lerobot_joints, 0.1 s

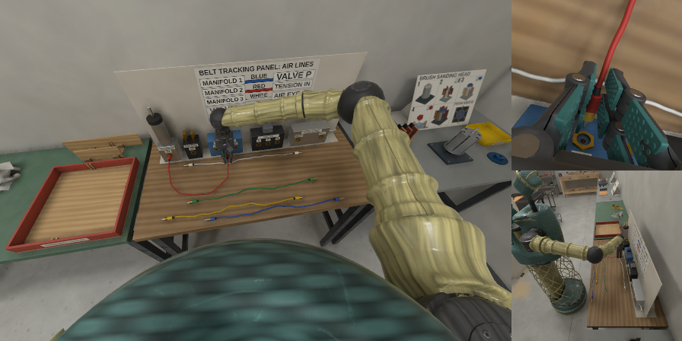R joints 89 14 70 87 -91 -70 67, 750 104 64, 1 0 -100, -10 99 0, 13. Torso joints 777. Base. Head -3 53. Camera 124 -4 777, 60 -3 -80, -5 -100 0
{"j1.pos": 88.7, "j2.pos": 14.3, "j3.pos": 70.1, "j4.pos": 87.2, "j5.pos": -90.7, "j6.pos": -69.6, "j7.pos": 67.3, "grip.pos": 12, "t1.pos": 777.3, "forward.pos": 0.0, "left.pos": 0.0, "turn_left.pos": 0.0, "pan.pos": -2.8, "tilt.pos": 53.0}

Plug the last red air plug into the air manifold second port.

{"j1.pos": 88.8, "j2.pos": 14.1, "j3.pos": 70.2, "j4.pos": 86.6, "j5.pos": -90.4, "j6.pos": -69.7, "j7.pos": 66.9, "grip.pos": 0, "t1.pos": 777.3, "forward.pos": 0.0, "left.pos": 0.0, "turn_left.pos": 0.0, "pan.pos": -2.8, "tilt.pos": 52.9}
